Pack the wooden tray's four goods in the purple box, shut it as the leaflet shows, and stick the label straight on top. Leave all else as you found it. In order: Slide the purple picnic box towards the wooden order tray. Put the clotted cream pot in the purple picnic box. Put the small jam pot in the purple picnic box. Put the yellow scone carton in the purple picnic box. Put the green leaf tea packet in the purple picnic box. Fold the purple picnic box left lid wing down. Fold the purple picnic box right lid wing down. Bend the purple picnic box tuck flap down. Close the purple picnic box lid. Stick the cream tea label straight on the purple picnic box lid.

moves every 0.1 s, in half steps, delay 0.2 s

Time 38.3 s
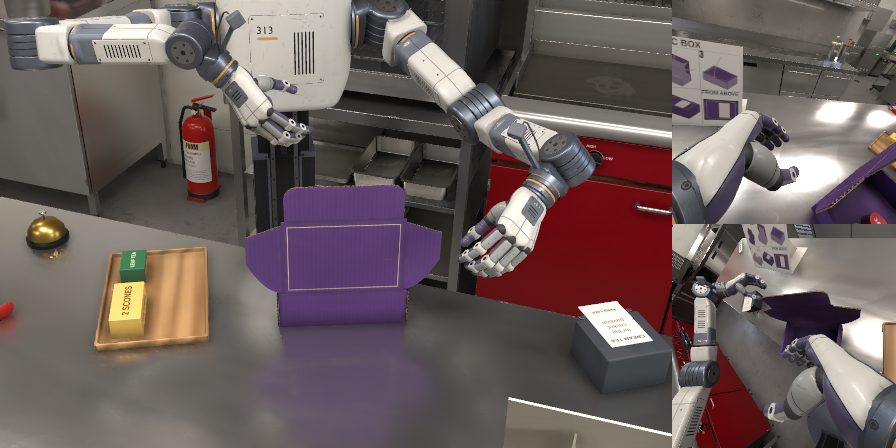C531 R488639581582530548526556421078t515500624i521593626m504593625r488594621l473592608e364623606 L560679520429569510513500599041t515481624i521426625m503426625r488425622l473423610e576660616

R490442411520526460500
R487450398520528461500
R485458390519530463500
R481468382517532463500e511520488
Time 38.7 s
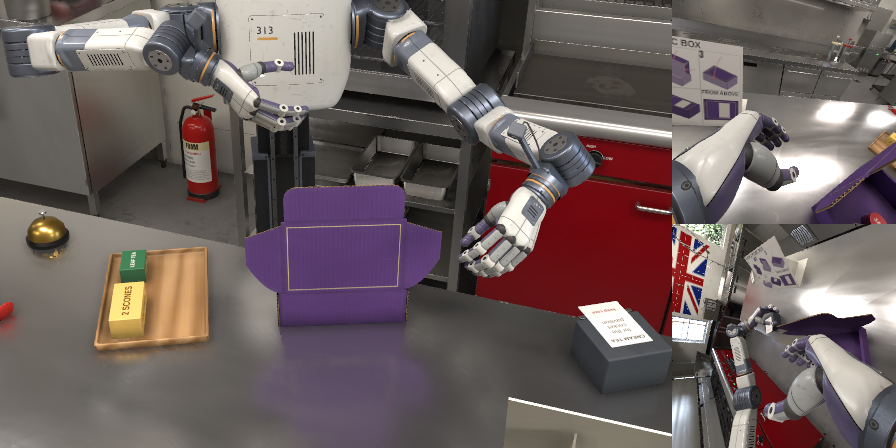C531 R486627566593503536528559424078t515500624i521593626m504593625r488594621l473592608e363628606 L560679520429570510513500599041t515481624i521426625m503426625r488425622l473423610e576660616

R476476377517532463500
R471488372517534465500
R468500369514536466500
R463512370514538466500
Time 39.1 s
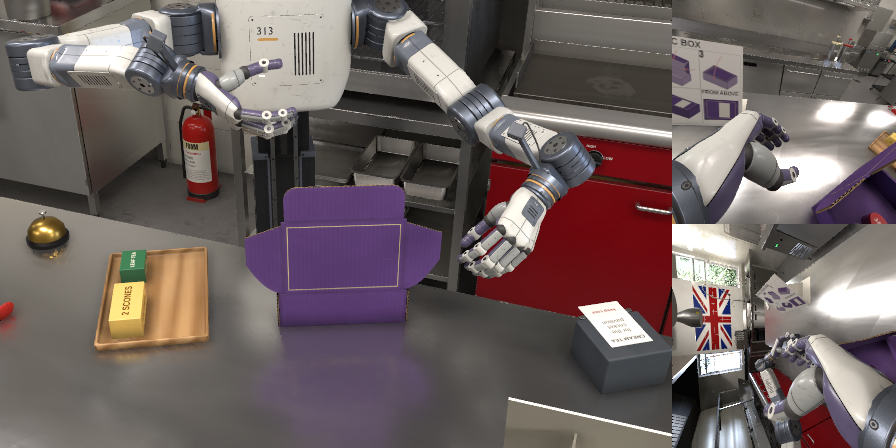C531 R482619540596475514527562426078t515500624i521593626m504593625r488594621l473592608e367633602 L560679520429570510513500599041t515481624i521426625m503426625r488425622l473423610e576660616

R460520373514538466500
R459530381514538468500
R461538390512538468500
R463536407508538467500
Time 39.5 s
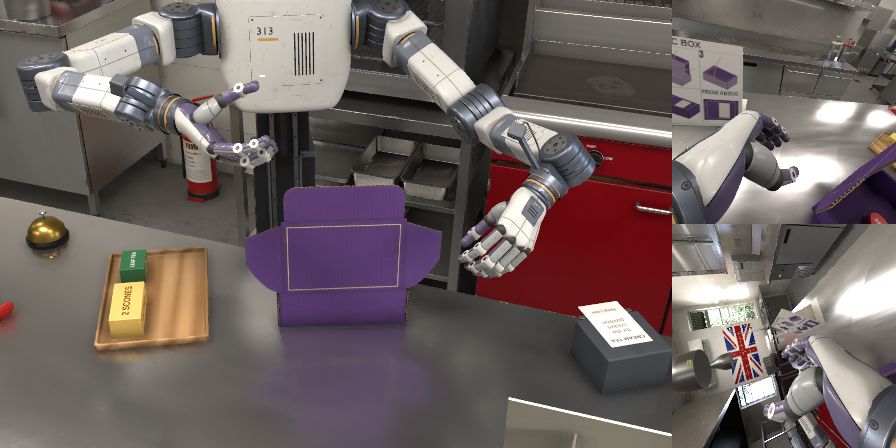C531 R474621512587453486523563426078t515500624i521593626m504593625r488594621l473592608e373642597 L560679520429570510513500599041t515481624i521426625m503426625r488425622l473423610e576660616

R465532422508538465500
R466516445507534463500e531540491
R470496470504530458500e526540496
R470472497502526455500e512526501
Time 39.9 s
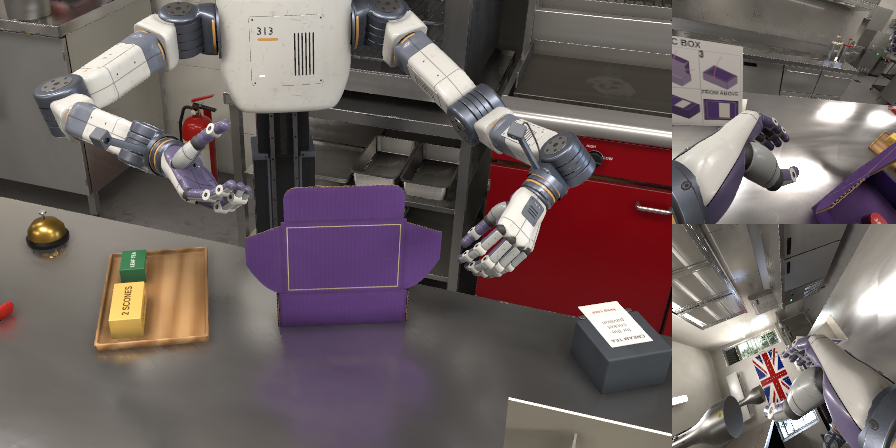C531 R465627493567436462518563425078t515500624i521593626m504593625r488594621l473592608e381651594 L560679520429570510513500599041t515481624i521426625m503426625r488425622l473423610e576660616

R469448517503522453500
R463440532507518452500
R457442541512514451500
R449456539517510455500
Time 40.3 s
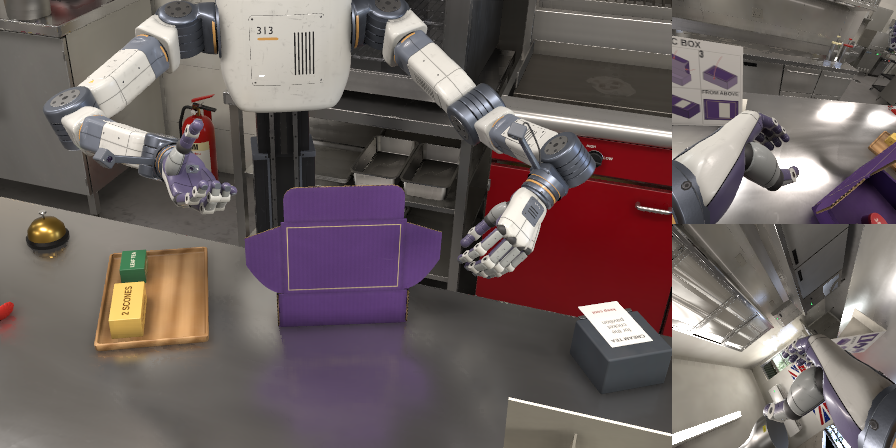C531 R458620492536421451524559423078t515500624i521593626m504593625r488594621l473592608e381654595 L560679520429569510513500599041t515481624i521426625m503426625r488425622l473423610e576660616

R446474534525508457500
R444498526530508462500
R444518518535508465500
R446538510538508468500
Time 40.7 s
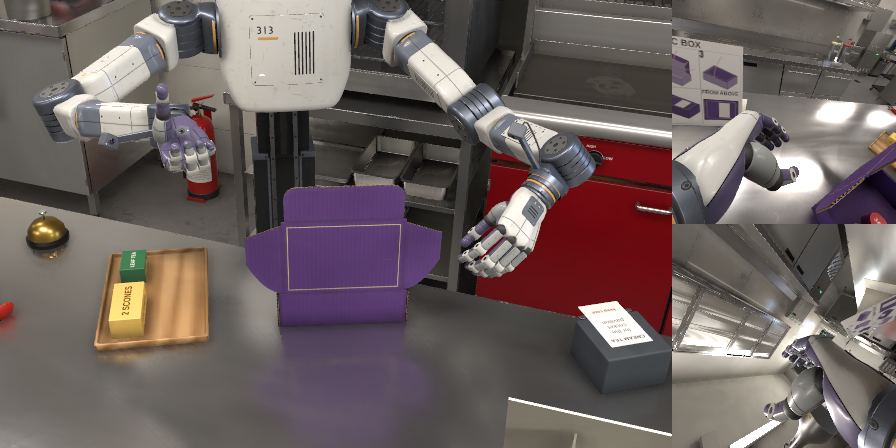C531 R446612499507422437537560429078t515500624i521593626m504593625r488594621l473592608e374651598 L560679520429569510513500599041t515481624i521426625m503426625r488425622l473423610e576660616

R450552504542508471500
R452568501543508475500
R454574501544508478500
R456582502544510478500
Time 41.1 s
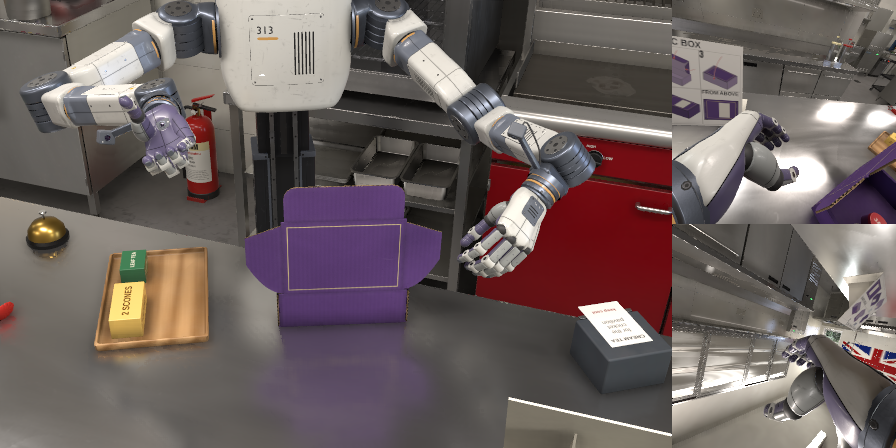C531 R433624500486447417549570447078t515500624i521593626m504593625r488594621l473592608e368648602 L560679520429569510513500599041t515481624i521426625m503426625r488425622l473423610e576660616

R460584505546510478500
R461588507546508478500
R463590510546508478500
R464592514546510478500
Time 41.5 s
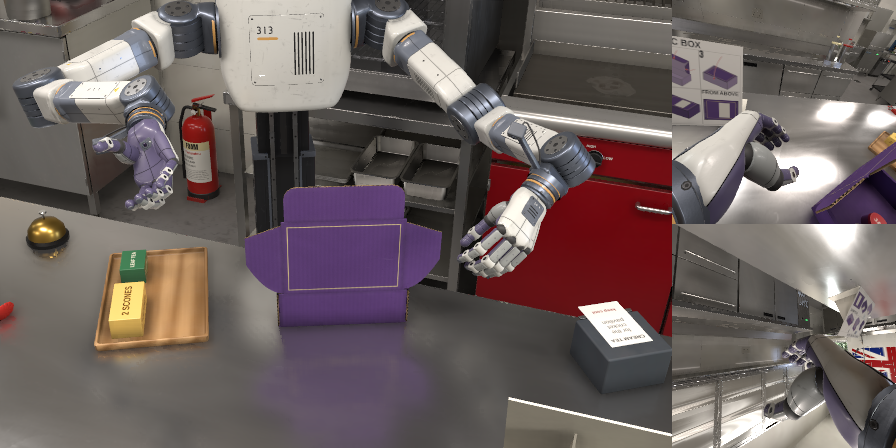C531 R425640501476474406556575465078t515500624i521593626m504593625r488594621l473592608e364648605 L560679520429569510513500599041t515481624i521426625m503426625r488425622l473423610e576660616

R467592517546510480500
R470590522546508480500
R473590526546508478500
R474586531546510478500
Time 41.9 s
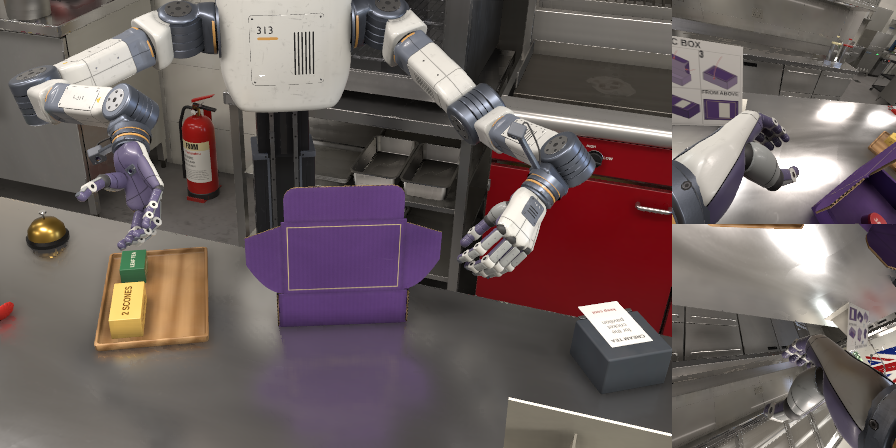C531 R418660504469509405565574486078t515500624i521593626m504593625r488594621l473592608e362649608 L560679520429569510513500599041t515481624i521426625m503426625r488425622l473423610e576660616

R478584534546510478500
R481580537544510478500
R484576539545510476500 L500500500500498500500
R486568542543510473500 L505500514500494500500
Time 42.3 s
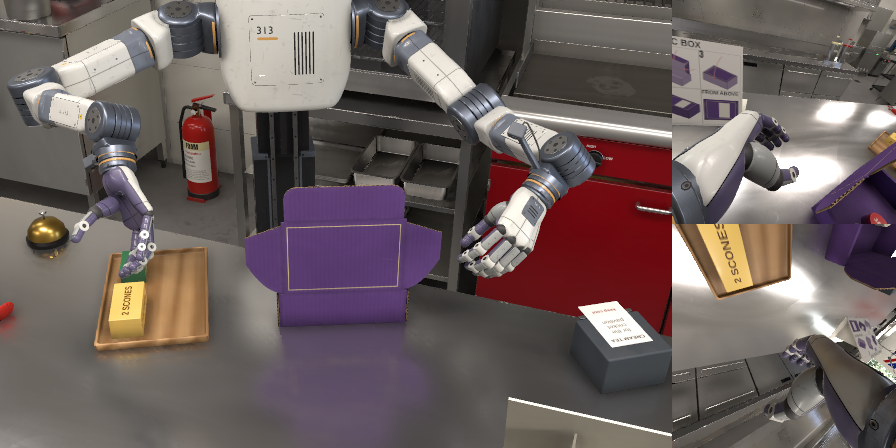C531 R413680511467544416576565504078t515500624i521593626m504593625r488594621l473592608e360650610 L560679520429569510513500599041t515481624i521426625m503426625r488425622l473423610e576660616

R487564544543508473500 L511500531500492500500
R491560547543510473500 L514500544500490500500
R495554548541510473500e497508505 L515500549500488500500
R495546546541510473500 L514502546500488502500
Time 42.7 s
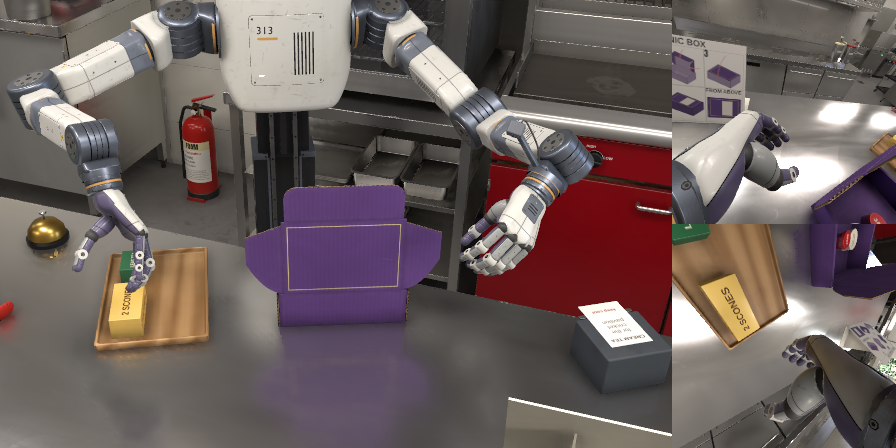C531 R410696522474576440588544517078t515500624i521593626m504593625r488594621l473592608e359653612 L562679525429570506508500600041t515481624i521426625m503426625r488425622l473423610e581667623

R495542546540510470500 L514502546500488502500
R499536545540510469500 L512502546500488500500e535528558
R500530543538510468500 L514500544500488500500
R500520535531510473500 L512500544502490500500
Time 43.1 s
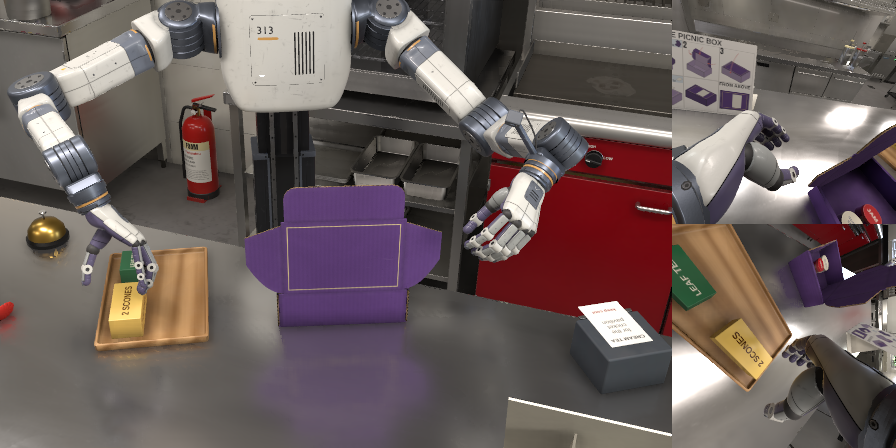C531 R410705531486592462595522520078t515500624i521593626m504593625r488594621l473592608e358656614 L564679533428570500500500600041t515481624i521426625m503426625r488425622l473423610e588676635

R500512527524508479500 L513500540501490502500
R501506515513504487500 L508500527
L504500511500498500500
hold
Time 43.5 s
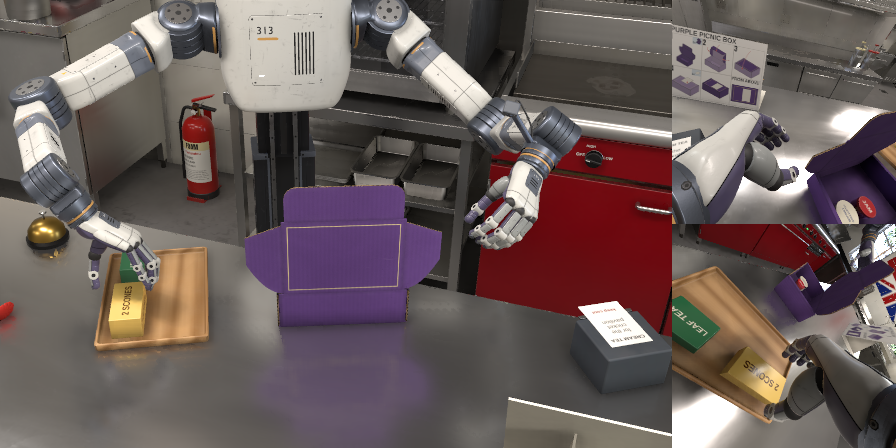C531 R411709539502598482599501516078t515500624i521593626m504593625r488594621l473592608e358658615 L567679542428569494492500600041t515481624i521426625m503426625r488425622l473423610e593679645

hold
hold
R500522500t500505500i500497500m500496500r500496500l499499500
R500542500t500506501i500498500m500499500
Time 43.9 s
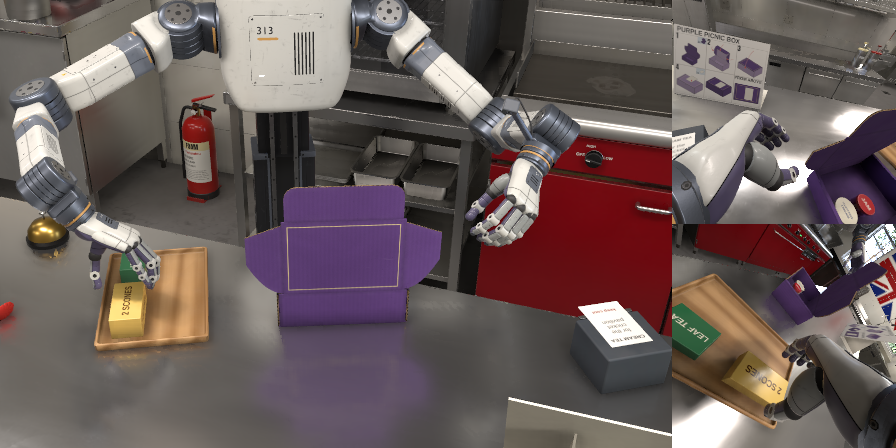C531 R411709539503598483599500516078t515500624i521593626m504593625r488594621l473592608e358658615 L567679542428570494492500600041t515481624i521426625m503426625r488425622l473423610e593679645

R500556500t501515500i500493500m500496500
R500554498t500504500i500499500m500499500
R500546498t500509500i500495500m500496500
R500536500t500493500i500501500m500499500
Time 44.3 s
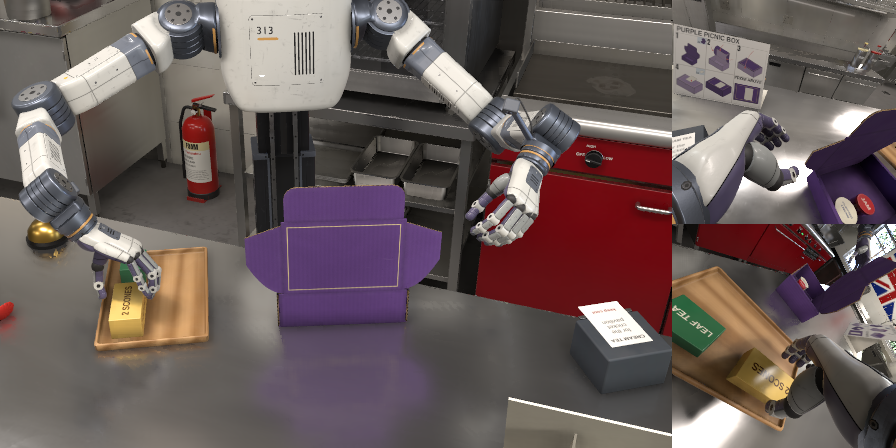C531 R411717539503599483599500516064t515510625i521588626m504590625r488590621l473588610e360662615 L567679542428570494492500600041t515481624i521426625m503426625r488425622l473423610e593679645

R500520500t500494500
Rt500493500
R500500500
Rt500499500
